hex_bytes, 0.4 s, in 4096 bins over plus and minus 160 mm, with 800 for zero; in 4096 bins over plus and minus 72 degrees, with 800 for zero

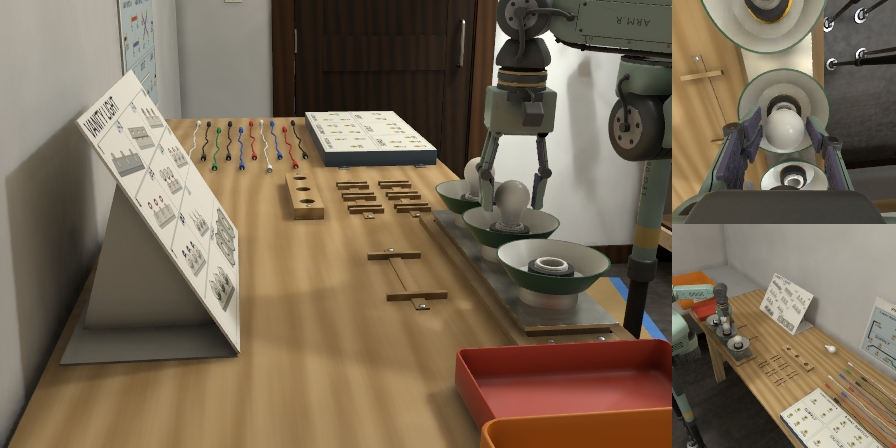R 246 288 1013, 0 100 0, 100 0 -2, 57. Base. Camera 1253, 0 31 95, 100 -1 0

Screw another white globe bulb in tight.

8008008008008007B6A5A800800800
